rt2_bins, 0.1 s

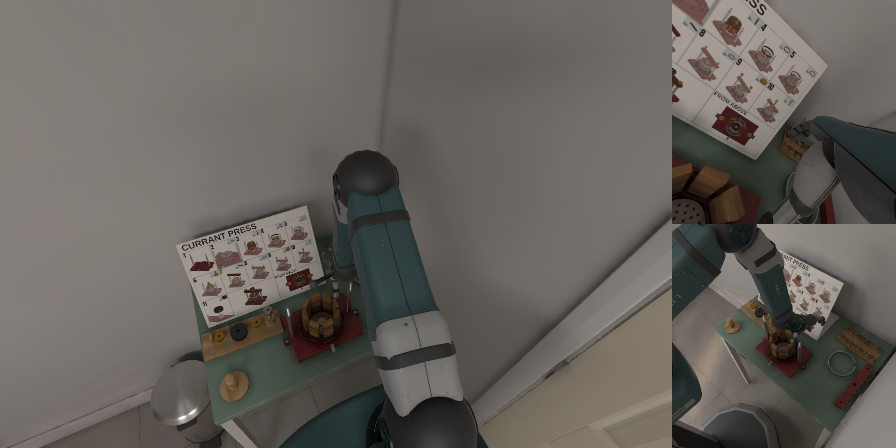R 571 -68 145, 3 1 -100, 98 -18 3, 96, tips 15 -29 114, 21 122 114, 4 122 115. Base. Camera 14 143 1014, 64 -26 -72, -38 -93 0

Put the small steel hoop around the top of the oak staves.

0 141 115 123 127 127 124 0 128 128 128 128 128 128 128 128 128 128 128 128
